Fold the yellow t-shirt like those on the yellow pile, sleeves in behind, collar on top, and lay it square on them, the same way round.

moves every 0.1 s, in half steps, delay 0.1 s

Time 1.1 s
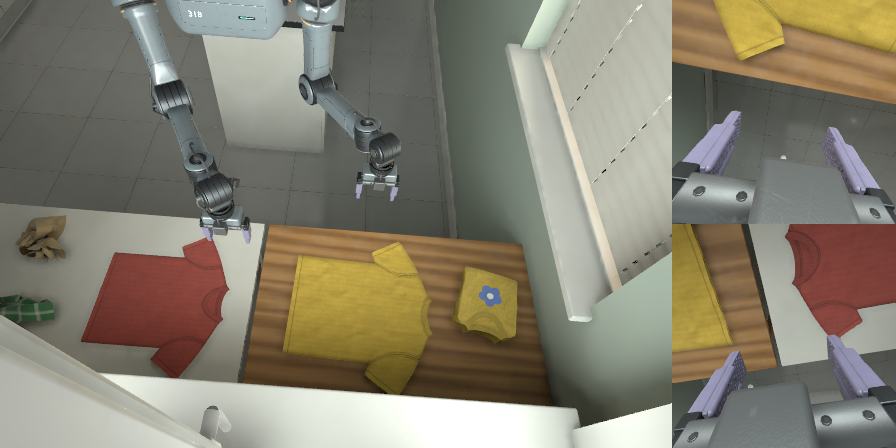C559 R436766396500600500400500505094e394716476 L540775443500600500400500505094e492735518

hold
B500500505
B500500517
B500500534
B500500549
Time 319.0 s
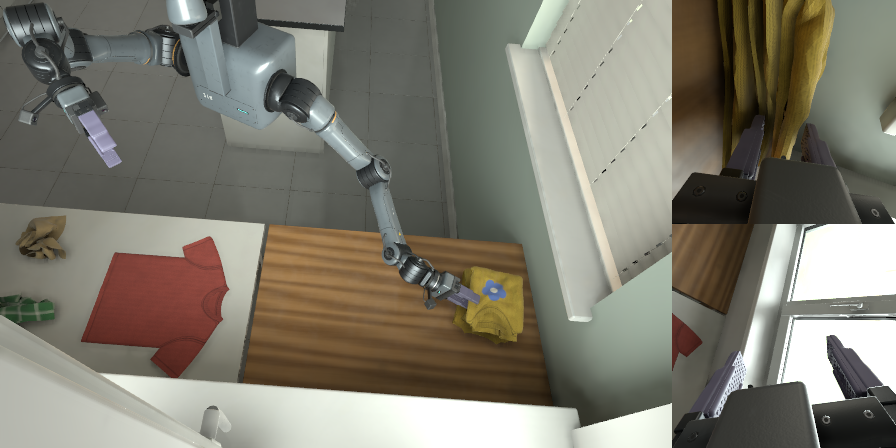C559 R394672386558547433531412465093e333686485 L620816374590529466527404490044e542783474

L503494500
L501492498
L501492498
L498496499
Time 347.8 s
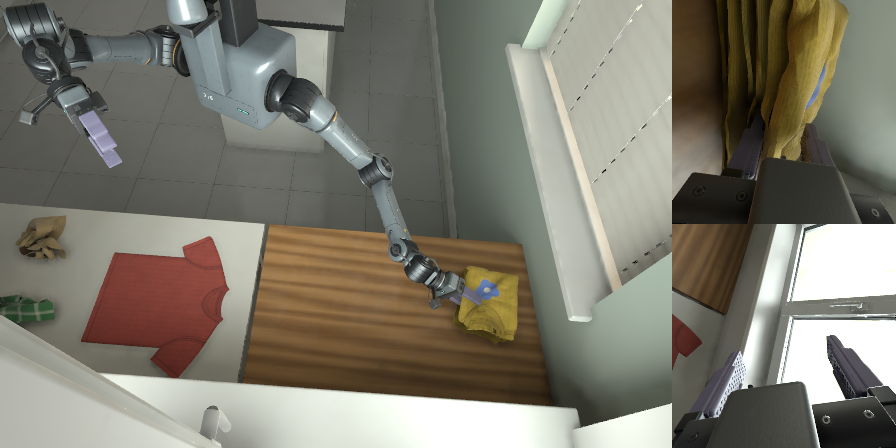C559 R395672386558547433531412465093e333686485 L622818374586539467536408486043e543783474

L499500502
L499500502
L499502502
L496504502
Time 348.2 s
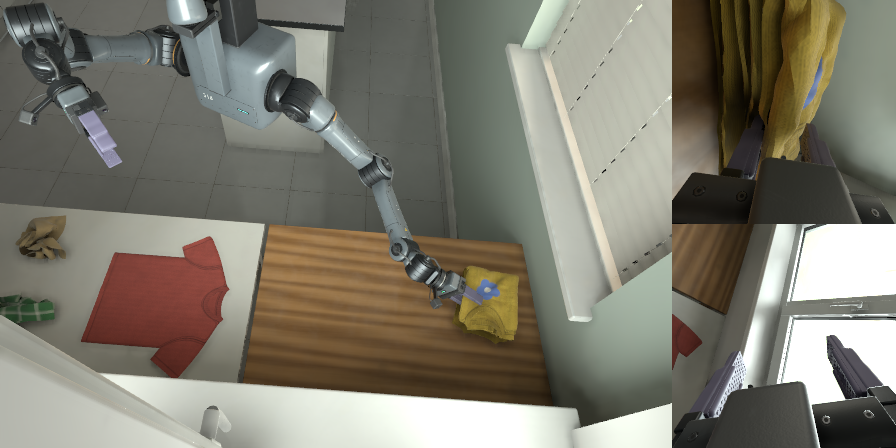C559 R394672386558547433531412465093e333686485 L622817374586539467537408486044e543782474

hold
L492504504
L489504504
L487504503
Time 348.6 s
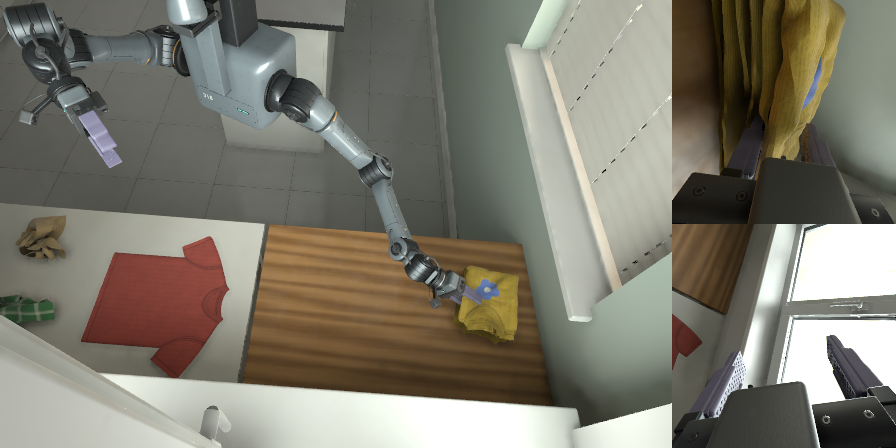C559 R394672386558547433531412465093e333686485 L621817374586540467537408486044e543782475

L486506504
L488506505
L488506505
L488504505
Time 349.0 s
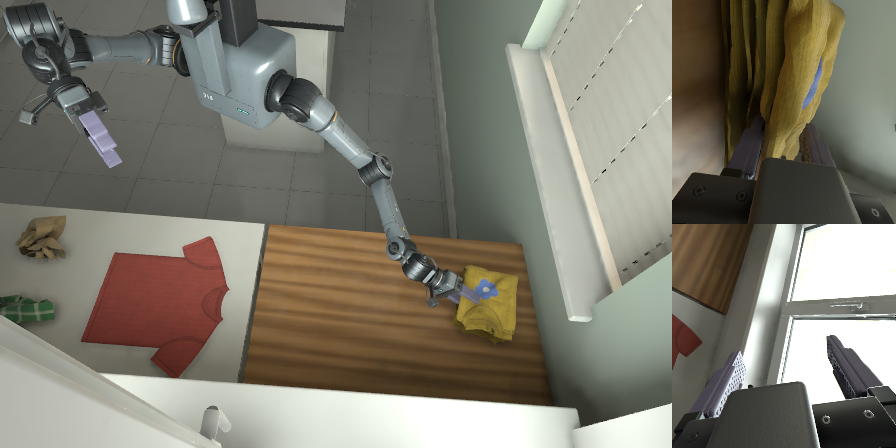C559 R394672386558547433531412465093e333686485 L619816375586539467537408486043e543783476

L488504505
L492502504
L493498502
L493494502
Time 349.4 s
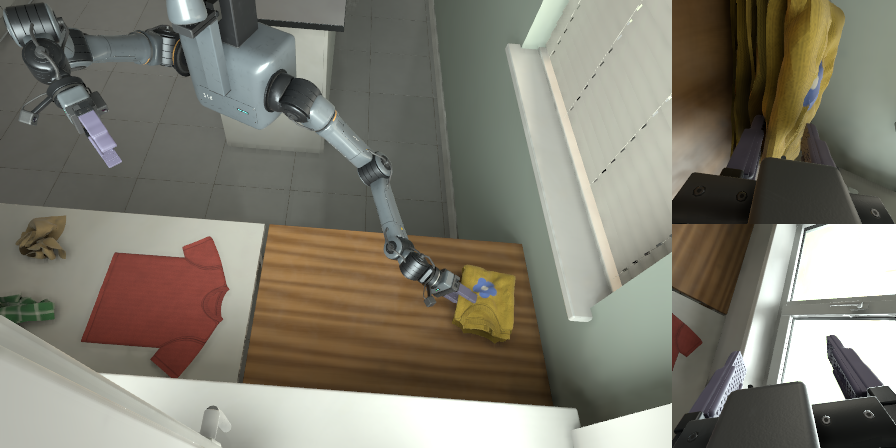C559 R394672386558547433531412465093e333686485 L617816375586540467537408486044e543783477

L492494504
L490494502
L490496502
L490496502
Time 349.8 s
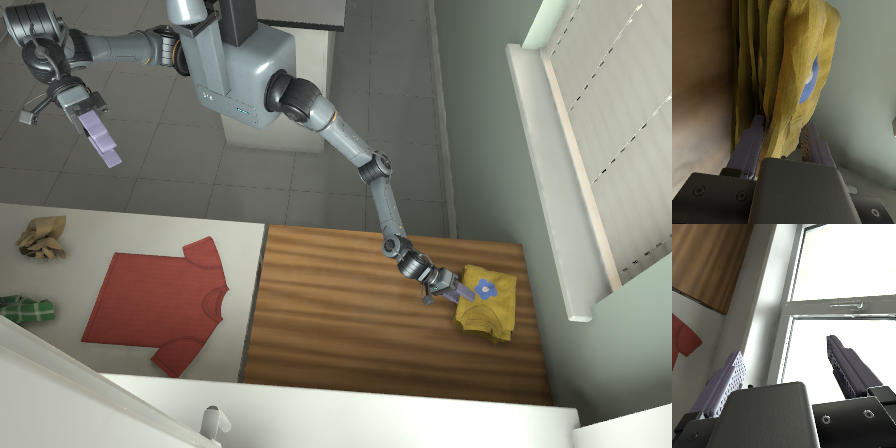C559 R394672386558547433531412465093e333686485 L615815376586540467537408486044e543783478

L490496502
L490496502
L489498504e508494506
L489498504
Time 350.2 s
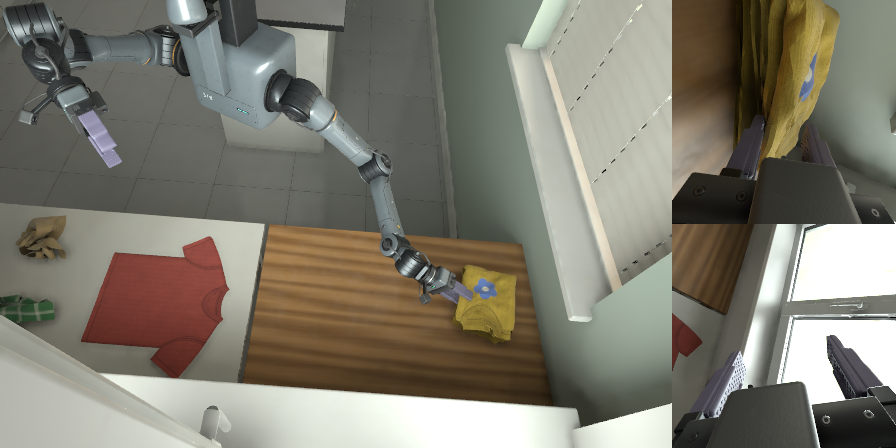C559 R394672386558547433531412465093e333686485 L613814376586540467538408486044e543783479

L490498502
L489500501
L487498503
L489498504
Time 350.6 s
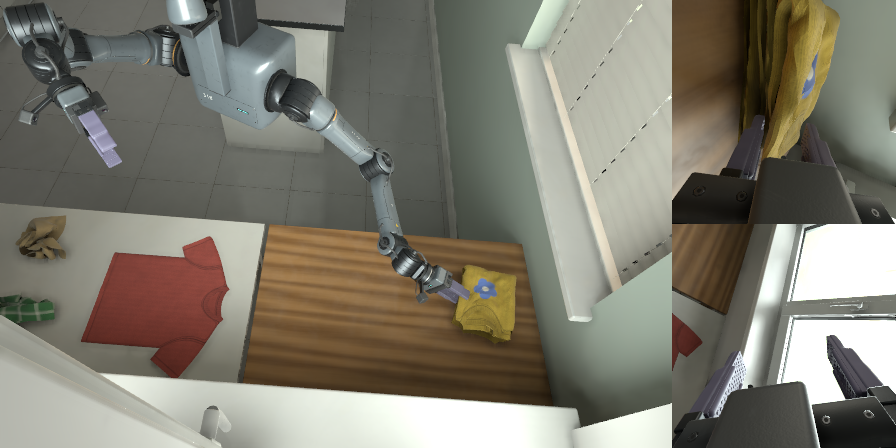C559 R394672386558547433531412465093e333686485 L611814377586540467537408486044e544783480

L490498502
L490498502
L490496502
hold
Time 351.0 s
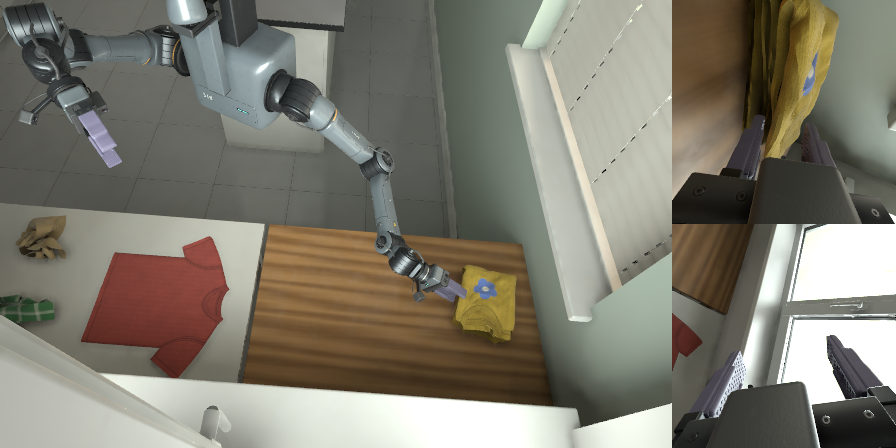C559 R394672386558547433531412465093e333686485 L608813378586540467537408486044e544783481

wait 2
L500500500
L500500500500500500503
L494498501
L490492502502502501507
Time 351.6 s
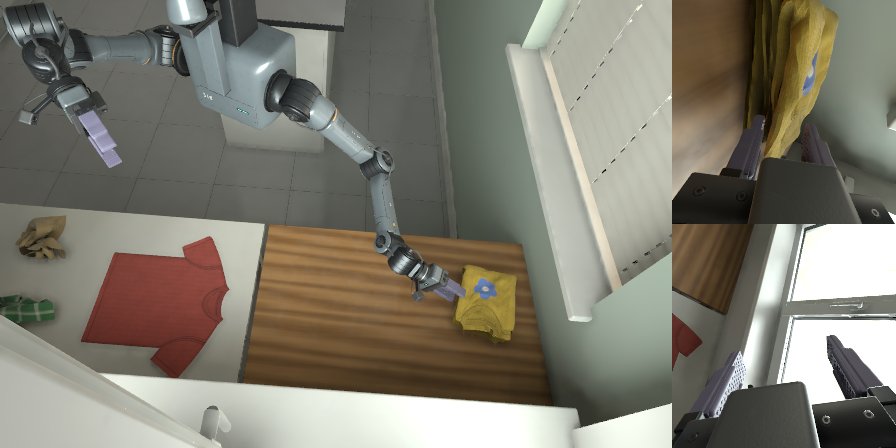C559 R394672386558547433531412465093e333686485 L608813378586540467537408486044e544783482

L483486502500504503500
L476480504500506503505
L472474503503508503500
L472470503503508503506
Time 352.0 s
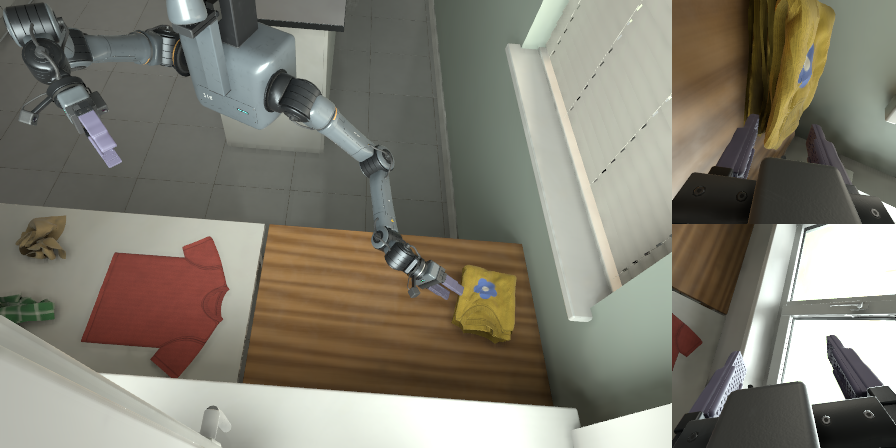C559 R394672386558547433531412465093e333686485 L603810379584542465539409484056e544783484

L476466501502508504500e503500518
L480464502502508504506
L483462502502508504500
L482462500503508505506
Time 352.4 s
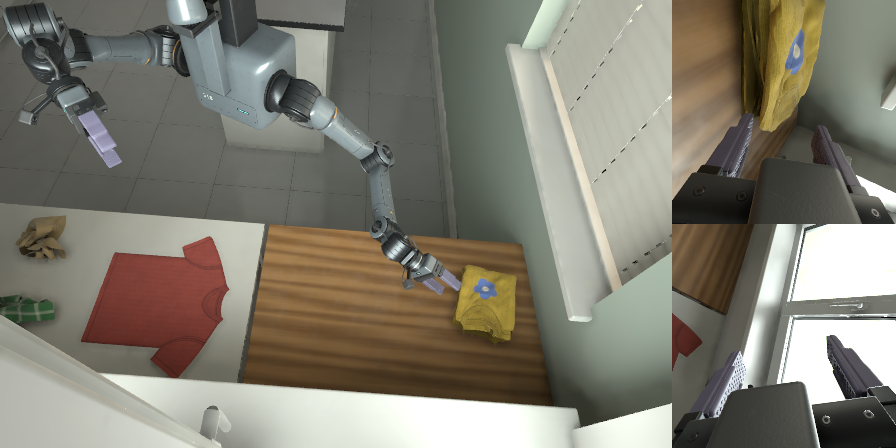C559 R394672386558547433531412465093e333686485 L598802379580545460540411479068e545783489

L483458499503510505500
L486456499502510504506
L487454497502510504500
L487450497502510504506
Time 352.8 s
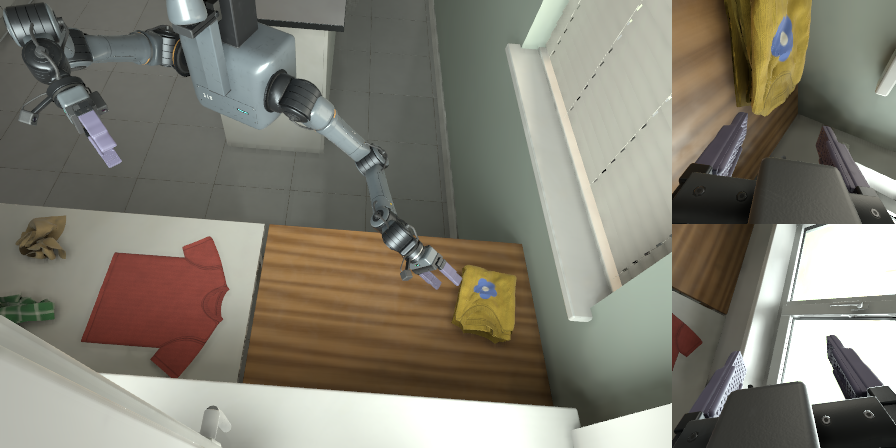C559 R394672386558547433531412465093e333686485 L595793379575549456541413474080e541787490

L488448495502510504500
L490446497503508505505
L493446496503508505500
L495446493502508504503
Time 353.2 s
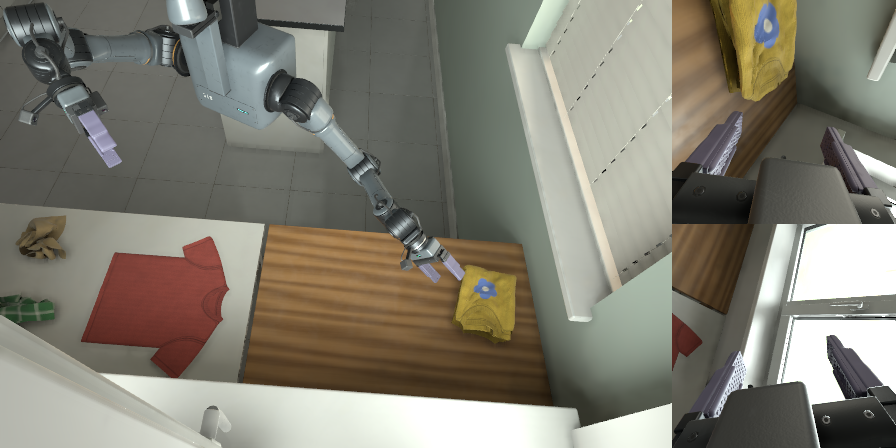C559 R394672386558547433531412465093e333686485 L592781378570552452543415470091e534793484

L497456495500508503500
L500468497500506503500
L500482500
hold
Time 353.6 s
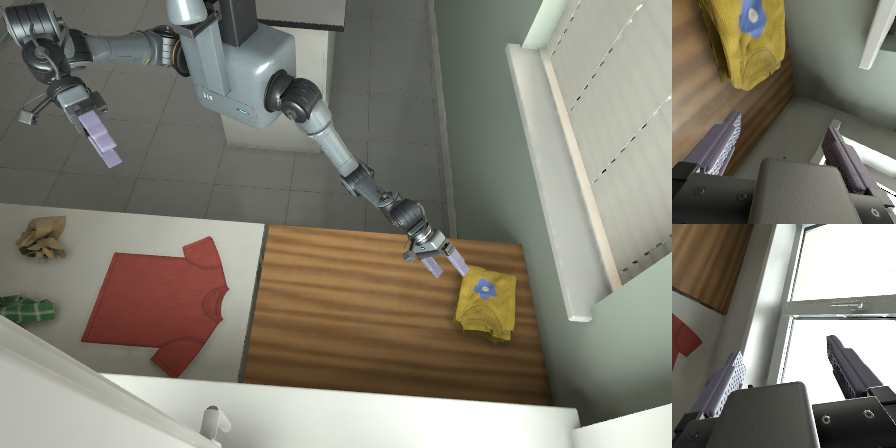C559 R394672386558547433531412465093e333686485 L592773377566554448543416467094e529795475

hold
hold
hold
hold
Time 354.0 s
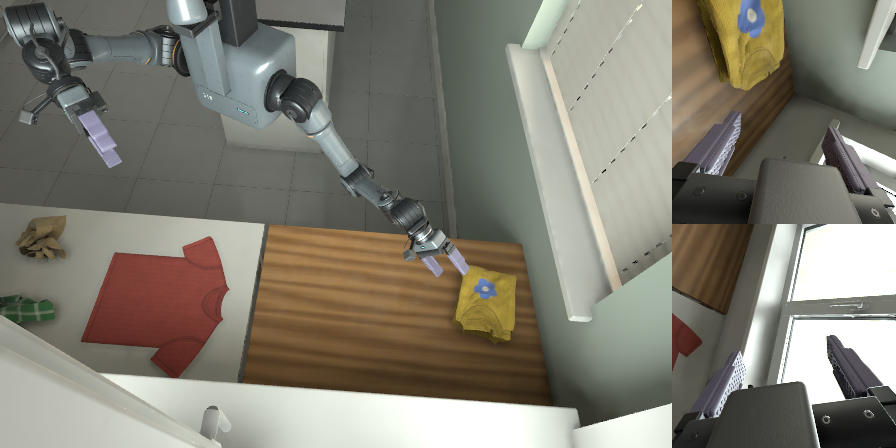C559 R394672386558547433531412465093e333686485 L592772377566554448543416467094e528795474

hold
hold
hold
hold
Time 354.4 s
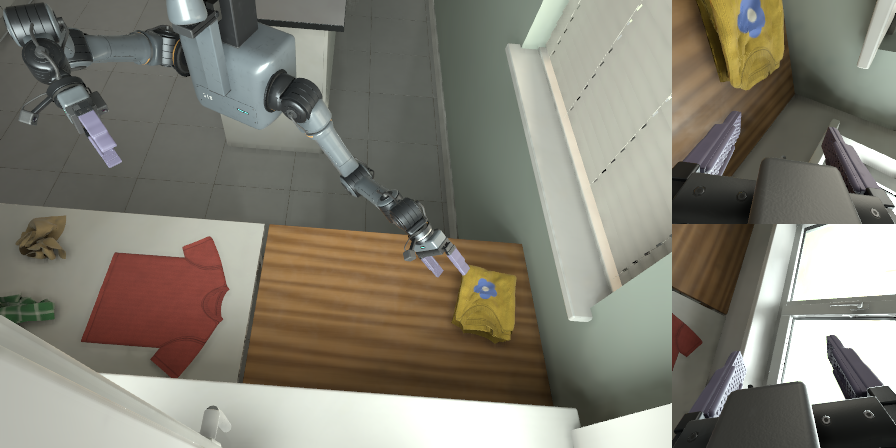C559 R394672386558547433531412465093e333686485 L592772377566554448543416467094e529795474

hold
hold
hold
hold
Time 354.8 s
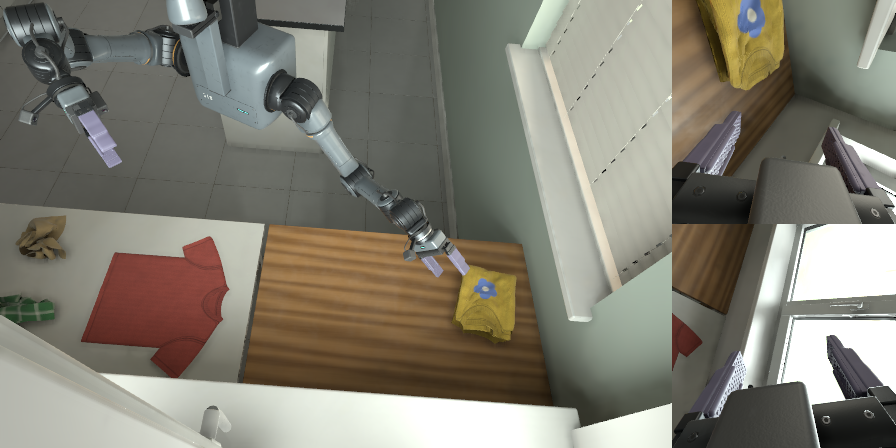C559 R394672386558547433531412465093e333686485 L592772377566554448543416467094e529795474

done
